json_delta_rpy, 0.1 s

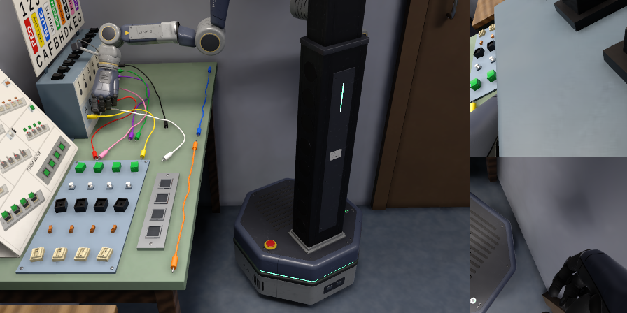R 72 -241 694, -50 0 -86, 86 0 -50, 9, tips 18 30 107, 18 65 108, 6 43 74, -10 40 66, -21 39 60. L 214 634 828, 16 15 -98, 89 -45 7, 1, tips 18 -35 105, 19 -57 108, 7 -45 62, -10 -43 56, -22 -42 51. Base. Camera -1093 826 1531, 73 -37 -58, -47 -88 -4

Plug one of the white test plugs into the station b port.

{"left": {"position": {"x": 0.4, "y": 0.9, "z": 0.0}, "rotation": {"roll": 0.0, "pitch": 0.1, "yaw": 0.4}, "grip": 0.00, "thumb": {"thumb_x": 0.9, "thumb_y": -4.5, "thumb_z": -3.0}, "index": {"index_x": 1.3, "index_y": 3.6, "index_z": -3.1}, "middle": {"middle_x": 0.0, "middle_y": 0.0, "middle_z": 1.1}}}
